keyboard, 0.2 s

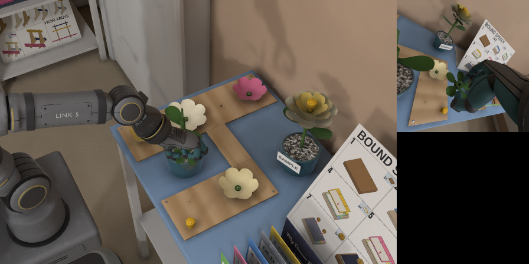R -32 886 668, 2 100 4, 100 -2 -8, 13, tips 14 21 91, 15 56 91, 5 36 58. Camera 1859, -1 77 64, 100 1 0

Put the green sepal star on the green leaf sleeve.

> a3 r27 w33 q1 x3
